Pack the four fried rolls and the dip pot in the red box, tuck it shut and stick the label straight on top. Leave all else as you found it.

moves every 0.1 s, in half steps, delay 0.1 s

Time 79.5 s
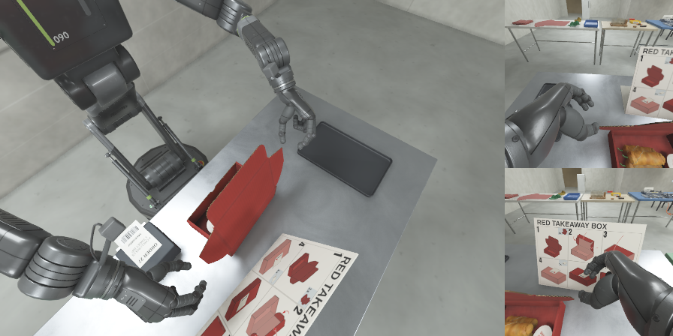C561 R469633260546581536562500421033t515523624i523571625m506571625r490540566l479540559e361581295 L528633345481581444404498529033t515477625i523429625m506429625r490460566l479461559e485608453

hold
L499498503
hold
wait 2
R489500515497500497500 L491500515496500495500
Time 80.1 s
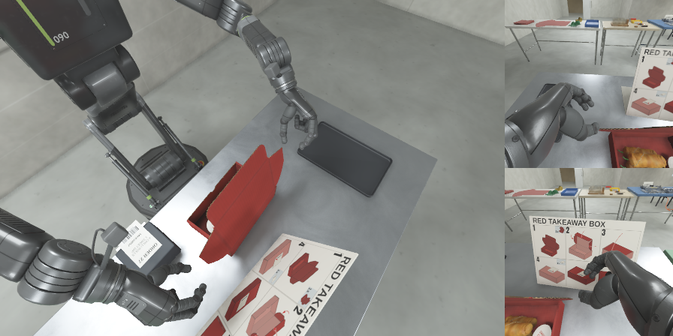C561 R469633259546581537561501421033t515523624i523571625m506571625r490540566l479540559e362581296 L528633345482581445404498529033t515477625i523429625m506429625r490460566l479461559e485608452

R479502528492502492500 L483502527494500492500
R472504538492502490500e450478484 L478504535494500490500
R472500538494502490500 L478500531492502490500
R482500525497500493500 L484500520
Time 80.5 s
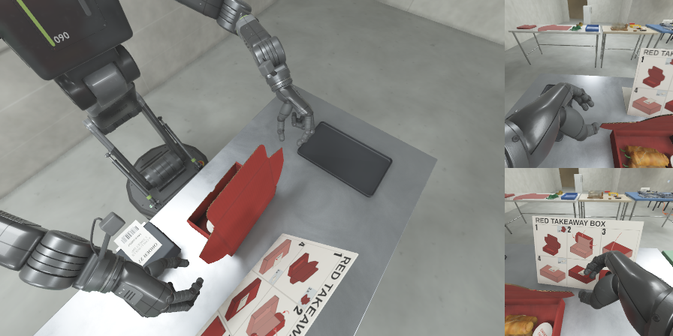C561 R466634264550580533560496420033t515523624i523571625m506571625r490540566l479540559e354578293 L526634349486580442404504529033t515477625i523429625m506429625r490460566l479461559e483611460

R492500512
hold
hold
hold
